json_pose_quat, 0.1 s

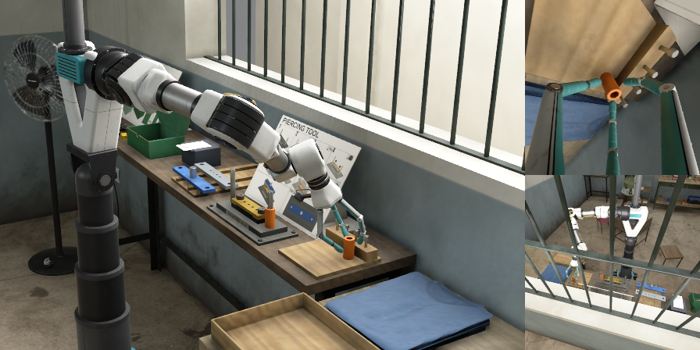R 486 -537 61, 43 -16 -89, 89 -7 44, 50, tips 0 -31 200, 27 16 199, -27 16 199. Base. Camera -883 -1799 916, 60 72 -34, 77 -64 1
{"arm": {"position": [0.486, -0.537, 0.061], "rotation": [0.208, 0.722, 0.651, 0.108], "gripper": 0.050, "thumb": [0.000, -0.031, 0.200], "index": [0.027, 0.016, 0.199], "middle": [-0.027, 0.016, 0.199]}, "base": [0.000, 0.000, 0.000]}

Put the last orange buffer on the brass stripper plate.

{"arm": {"position": [0.485, -0.537, 0.061], "gripper": 0.048, "thumb": [0.000, -0.028, 0.200], "index": [0.025, 0.014, 0.199], "middle": [-0.025, 0.014, 0.199]}}
